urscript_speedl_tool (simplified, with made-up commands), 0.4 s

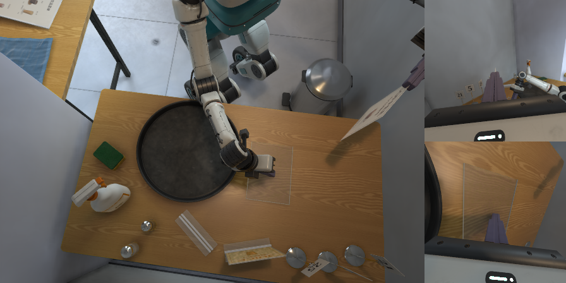R 206 959 143, 57 82 -9, 81 -58 -11, 0. L 462 578 296, -70 0 -71, -71 0 70, 0. Camera 978, 0 97 26, 100 0 0

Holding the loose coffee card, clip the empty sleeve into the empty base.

right: speedl(in_tool([0.199, 0.000, 0.000, 0.00, 0.00, 0.00]), a=5)
right: rq_move(255)
left: speedl(in_tool([0.000, 0.000, 0.000, 0.00, 0.00, 0.00]), a=5)
left: rq_move(255)
